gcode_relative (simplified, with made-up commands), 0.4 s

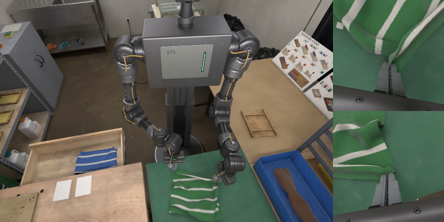R 390 -65 867, 24 0 -97, 0 -100 0, 3. L 466 177 864, 4 -15 -99, -96 -27 0, 3. Base. Camera 784 -81 1864, -63 -1 -77, 2 100 -4

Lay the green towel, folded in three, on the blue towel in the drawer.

T1 G91 G1 X0.0 Y0.0 Z0.0 A0.0 B0.0 C0.0 S5.5
T2 G91 G1 X0.6 Y-0.8 Z-0.2 A-0.1 B0.1 C0.0 S30.5
